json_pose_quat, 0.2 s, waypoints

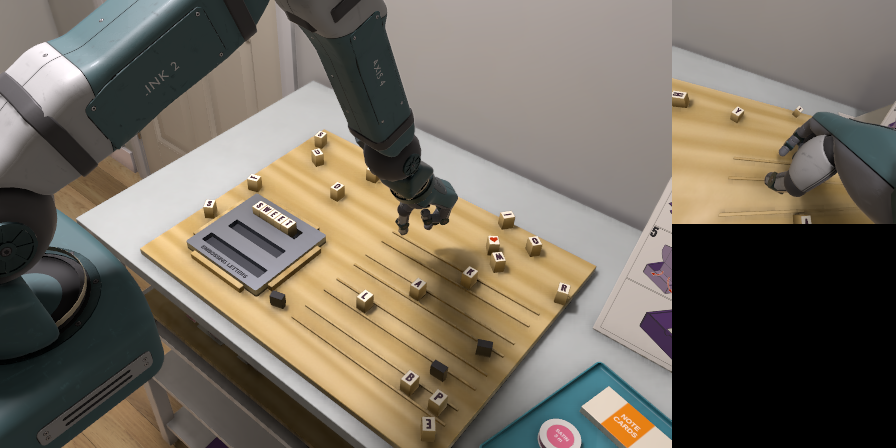R 638 -36 884, -3 26 -97, 89 -43 -14, 18, tips 15 24 125, 15 70 125, 7 44 74. Base. Camera -41 -484 1627, 54 50 -68, 67 -74 -1
{"arm": {"position": [0.638, -0.036, 0.884], "rotation": [0.118, -0.845, -0.519, -0.054], "gripper": 0.018, "thumb": [0.015, 0.024, 0.125], "index": [0.015, 0.070, 0.125], "middle": [0.007, 0.044, 0.074]}, "base": [0.000, 0.000, 0.000]}

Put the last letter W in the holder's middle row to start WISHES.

{"arm": {"position": [0.692, -0.139, 0.881], "rotation": [0.128, -0.891, -0.430, -0.073], "index": [0.015, 0.070, 0.126]}}
